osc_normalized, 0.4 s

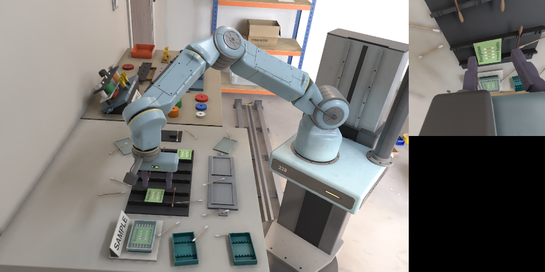R 643 -206 57, 0 -1 -100, -64 77 -1, 50. Camera 1060 328 639, -64 -54 -54, -67 74 5

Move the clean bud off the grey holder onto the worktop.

[-0.011, 0.010, 0.060, 0.000, 0.000, 0.099, 0.67]
